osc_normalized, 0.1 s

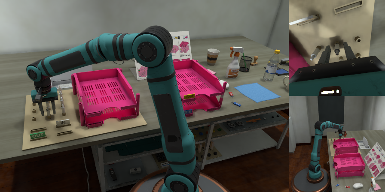R 569 464 42, 0 0 -100, 14 99 0, 42. Camera -483 514 734, 75 -41 -52, -46 -89 4

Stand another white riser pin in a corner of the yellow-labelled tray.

[0.000, 0.000, 0.000, 0.000, 0.000, 0.000, 0.97]
